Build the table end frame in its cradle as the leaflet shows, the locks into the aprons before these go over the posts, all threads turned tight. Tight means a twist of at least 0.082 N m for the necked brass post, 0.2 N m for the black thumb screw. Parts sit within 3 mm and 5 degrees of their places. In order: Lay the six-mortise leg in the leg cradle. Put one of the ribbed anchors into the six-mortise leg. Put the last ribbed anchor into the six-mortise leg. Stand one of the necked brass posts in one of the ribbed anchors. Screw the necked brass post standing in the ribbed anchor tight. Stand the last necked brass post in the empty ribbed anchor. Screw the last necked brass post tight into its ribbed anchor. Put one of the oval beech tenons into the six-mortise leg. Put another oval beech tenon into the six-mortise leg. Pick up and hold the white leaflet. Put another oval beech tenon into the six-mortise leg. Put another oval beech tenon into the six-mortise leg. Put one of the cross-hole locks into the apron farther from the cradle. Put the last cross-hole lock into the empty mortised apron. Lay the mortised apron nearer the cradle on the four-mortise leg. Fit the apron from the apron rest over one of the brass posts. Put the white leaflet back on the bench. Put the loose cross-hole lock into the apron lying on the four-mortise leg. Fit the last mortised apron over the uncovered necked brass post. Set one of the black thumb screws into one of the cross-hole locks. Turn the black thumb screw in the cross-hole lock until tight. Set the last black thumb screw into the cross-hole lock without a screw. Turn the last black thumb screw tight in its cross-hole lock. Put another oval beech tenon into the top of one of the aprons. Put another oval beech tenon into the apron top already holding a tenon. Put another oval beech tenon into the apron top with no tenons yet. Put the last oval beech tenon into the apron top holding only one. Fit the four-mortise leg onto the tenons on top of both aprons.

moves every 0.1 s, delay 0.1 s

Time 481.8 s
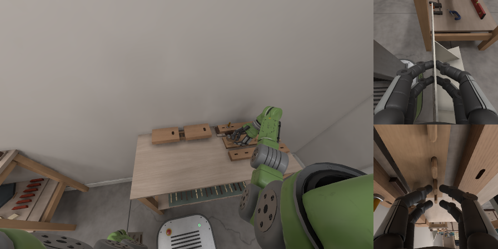C548 R581666365451587492516499401010t519488647i518514647m482514647r482487647e576604303 L420755200510571430401502488000t519503645i518491645m482491645r482504645e455647234

Rt500501500i500499500m500495500r500505500
Rm500495500r500505500
Rt500500499i500500499m500495500r500505500
Rt500505498i500495498m500497498r500503498 Lt500475484i500538471m500538471r500471481
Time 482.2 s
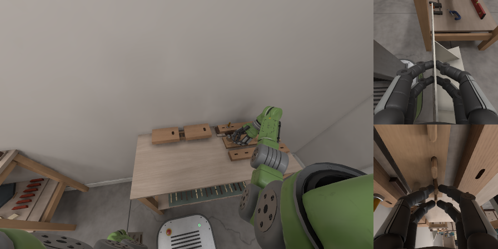C548 R581666365451587492516499401006t519490647i518512647m482508647r482492647e576604303 L420755200510571430401502488000t519503645i518491645m482491645r482504645e455647234

Rt500510496i500488495m500490495r500510495
Rt500514494i500480492m500484491r500516491
R500498499t500515493i500479490m500482490r500518490
R500496499m500483491
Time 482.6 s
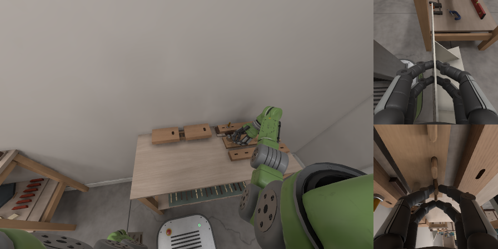C548 R581666365451587492516499401003t519492647i518511646m482506646r482494646e576604303 L420755200510571430401502488000t519503645i518491645m482491645r482504645e455647234

R500493499r500517491
R499488499
R499483500
R496474504500502501500
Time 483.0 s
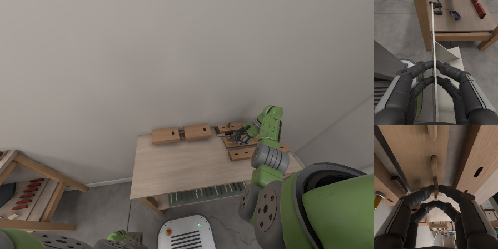C548 R581663365451587492516500401002t519493647i518511646m482506645r482495645e575603302 L420755200510571430401502488000t519503645i518491645m482491645r482504645e455647234

R491466510499505502500
R483463519500505502500
R475465526501502501500
R471469530503499499500
